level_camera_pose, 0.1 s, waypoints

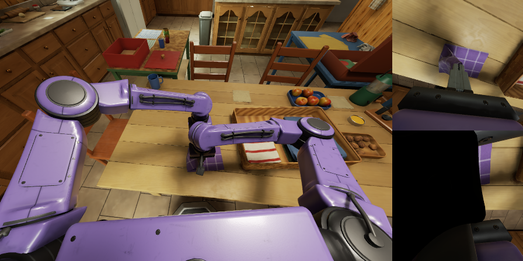R 21 548 226, -1 100 5, 100 1 9, 5. L 15 536 329, 0 100 -6, 100 1 9, 2. Base. Camera 686, 0 82 57, 100 0 0
R505637306499600505600501509005 L504634332500600494600501509002 B500500500

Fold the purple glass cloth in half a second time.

R517644307500600505600500509003 L517642334501600495600500509001
